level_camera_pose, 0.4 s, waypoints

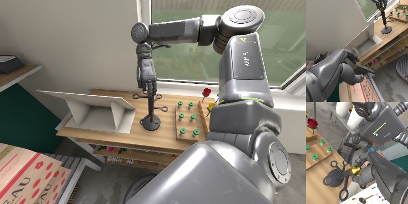R -10 308 361, 0 100 0, 16 0 -99, 28, tips 15 23 124, 24 66 126, 7 66 125, -10 40 66, -21 39 60. L -430 188 9, 0 100 0, -17 0 -99, 46, tips 15 -16 124, 24 -77 126, 6 -77 125, -10 -40 66, -22 -39 60. Base. Head -35 47. Camera 589, 0 73 69, 100 0 0
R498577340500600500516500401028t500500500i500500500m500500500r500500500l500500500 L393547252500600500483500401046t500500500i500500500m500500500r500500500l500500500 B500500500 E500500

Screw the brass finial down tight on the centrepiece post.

R498577340500600500478500402010t502522494i499491497m499491496r500500495l501501495 Lt500499501m500499501 B500500501
